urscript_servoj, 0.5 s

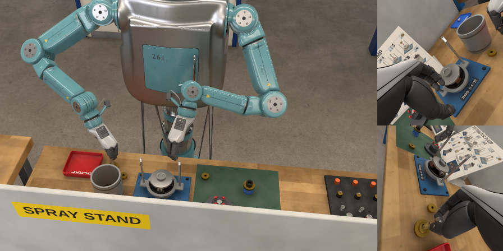R joints 26 61 -60 122 39 -43 15, 347 -194 74, 0 -1 -100, 69 72 -1, 3, tips 15 34 124, 16 59 126, 6 45 64. L joints 40 29 -74 130 10 -94 67, 346 51 140, 0 1 -100, -97 24 0, 44, tips 15 -17 125, 24 -76 125, 6 -76 126. Torso joints 393. Base. Camera 1250 199 1190, -70 -8 -71, -12 99 1
servoj([0.4566, 1.0642, -1.0482, 2.1306, 0.6774, -0.7507, 0.2705]) # right
rq_move(246) # right
set_thumb([0.015, 0.034, 0.124]) # right
set_index([0.016, 0.059, 0.126]) # right
set_middle([0.006, 0.045, 0.064]) # right
servoj([0.7025, 0.5005, -1.2950, 2.2640, 0.1708, -1.6423, 1.1619]) # left
rq_move(138) # left
set_thumb([0.015, -0.017, 0.125]) # left
set_index([0.024, -0.076, 0.125]) # left
set_middle([0.006, -0.076, 0.126]) # left
set_torso([0.393])
set_base([0.000, 0.000, 0.0000])

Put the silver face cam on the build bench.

servoj([0.5054, 1.1113, -1.0149, 2.2281, 0.7400, -0.8276, 0.2940]) # right
rq_move(215) # right
set_thumb([0.015, 0.025, 0.124]) # right
set_index([0.015, 0.067, 0.126]) # right
set_middle([0.006, 0.044, 0.069]) # right
servoj([0.8232, 0.3336, -1.2284, 1.9369, 0.2689, -1.5197, 1.0661]) # left
rq_move(136) # left
set_middle([0.006, -0.077, 0.126]) # left
